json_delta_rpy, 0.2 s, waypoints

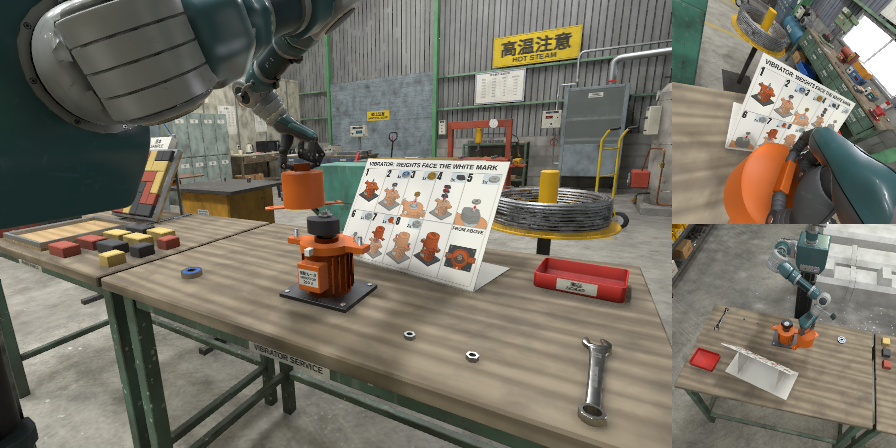R 587 85 1105, -1 0 -100, 76 -65 -1, 22, tips 17 21 107, 17 71 108, 6 45 63, -10 42 56, -22 42 51. Base. Camera -140 -499 1190, 81 54 -23, 55 -83 -4

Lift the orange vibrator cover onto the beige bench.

{"arm": {"position": {"x": 12.9, "y": 16.4, "z": -8.5}, "rotation": {"roll": 0.4, "pitch": -0.5, "yaw": 8.0}, "grip": 0.07, "thumb": {"thumb_x": 1.4, "thumb_y": 18.2, "thumb_z": -6.3}, "index": {"index_x": 3.0, "index_y": -16.9, "index_z": -7.7}, "middle": {"middle_x": 0.0, "middle_y": 0.0, "middle_z": -0.1}, "ring": {"ring_x": -0.2, "ring_y": 0.2, "ring_z": -0.1}, "little": {"little_x": 0.6, "little_y": -0.4, "little_z": 0.3}}, "base": {"forward": 0.0, "left": -0.1, "turn_left": 0.0}}
